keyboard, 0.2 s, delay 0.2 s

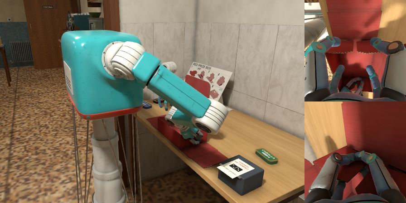R 222 577 1053, 58 74 33, -80 43 42, 0, tips 0 -5 121, 6 0 123, 0 9 122, -8 0 122. L 91 481 1268, 2 100 -6, 35 5 94, 74, tips 0 44 123, 44 0 123, 0 -43 124, -43 0 123. Base. Camera 607, 0 34 94, 100 1 0

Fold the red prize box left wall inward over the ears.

R> i2 j1 x1 L> a25 r1 w54 k2 l1 z12
